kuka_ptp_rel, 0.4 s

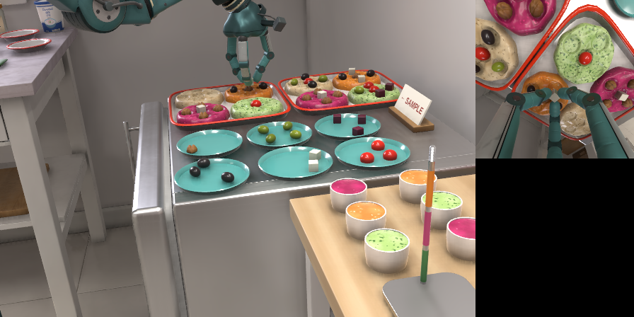R joints -50 38 65 -17 -67 -154, 469 411 909, 0 0 -100, -90 -43 0, 14, tips 0 -15 153, 13 7 153, -14 8 152. Torso joints 727. Base. Camera 601 -752 1235, -14 90 -41, 99 11 -8

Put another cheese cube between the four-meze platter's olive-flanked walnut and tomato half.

PTP_REL {A1 0.07, A2 -0.28, A3 -2.54, A4 -0.32, A5 2.70, A6 0.82}
GRIP(0.0)
